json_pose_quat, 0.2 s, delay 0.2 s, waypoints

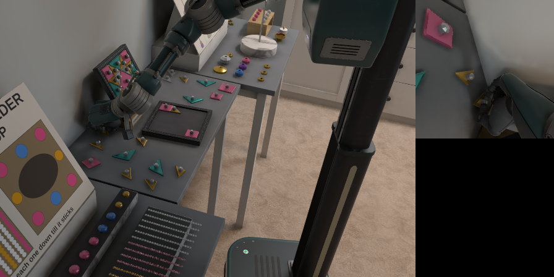R 650 -82 806, 10 -50 -86, 99 12 4, 1, tips 18 34 106, 18 57 108, 7 44 69, -10 40 61, -21 40 56. Base. Camera 333 1042 1640, -1 -80 -60, -100 -5 8
{"arm": {"position": [0.650, -0.082, 0.806], "rotation": [0.210, 0.645, 0.717, -0.158], "gripper": 0.001, "thumb": [0.018, 0.034, 0.106], "index": [0.018, 0.057, 0.108], "middle": [0.007, 0.044, 0.069], "ring": [-0.010, 0.040, 0.061], "little": [-0.021, 0.040, 0.056]}, "base": [0.000, 0.000, 0.000]}

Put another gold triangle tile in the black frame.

{"arm": {"rotation": [0.210, 0.645, 0.717, -0.159], "gripper": 0.000, "thumb": [0.018, 0.035, 0.105], "index": [0.019, 0.053, 0.107], "middle": [0.007, 0.044, 0.067], "ring": [-0.010, 0.040, 0.059], "little": [-0.020, 0.041, 0.054]}}
